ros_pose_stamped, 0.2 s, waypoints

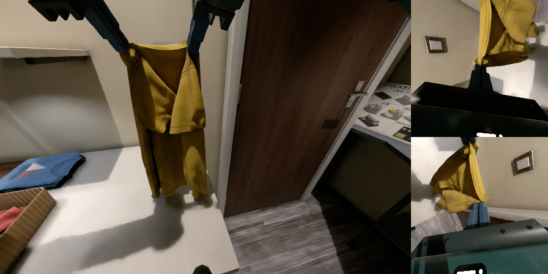R 422 14 444, 65 32 -69, 72 5 69, 3. L 425 149 446, 69 -10 -72, -72 8 -69, 3. Base. Head -1 31. Camera 119 -2 428, 85 -2 -52, -2 -100 0
right_pose: {position: {x: 0.4223, y: 0.0137, z: 0.4441}, orientation: {x: 0.590, y: 0.706, z: 0.360, w: 0.157}}
right_gripper: {position: 0.0028}
left_pose: {position: {x: 0.4246, y: 0.1491, z: 0.4458}, orientation: {x: -0.616, y: 0.694, z: -0.285, w: 0.241}}
left_gripper: {position: 0.0026}
base: {forward: 0.0000, left: 0.0000, turn_left: 0.000}
head: {pan: -0.020, tilt: 0.548}

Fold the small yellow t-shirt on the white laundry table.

right_pose: {position: {x: 0.4222, y: 0.0127, z: 0.4521}, orientation: {x: 0.588, y: 0.706, z: 0.361, w: 0.159}}
right_gripper: {position: 0.0008}
left_pose: {position: {x: 0.4245, y: 0.1501, z: 0.4527}, orientation: {x: -0.616, y: 0.693, z: -0.286, w: 0.241}}
left_gripper: {position: 0.0005}
base: {forward: 0.0001, left: 0.0008, turn_left: 0.000}
